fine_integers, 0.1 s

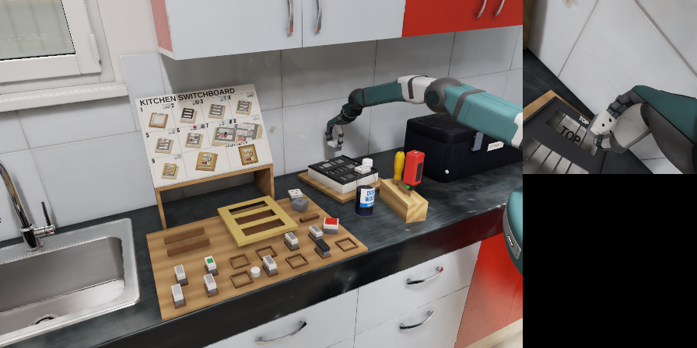R 696 -485 148, 1 -4 -100, 80 -60 3, 40, tips 15 19 124, 21 73 126, 4 75 126. Base. Camera 331 854 652, 43 -80 -42, -89 -45 -6
69583,-48494,14845,27750,13944,-122,4033,1544,1860,12444,2112,7335,12564,431,7451,12574,0,0,0

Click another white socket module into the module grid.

69976,-47825,14330,27689,14065,-119,2581,1698,3271,12247,2046,6239,12364,442,7140,12507,7,0,-2
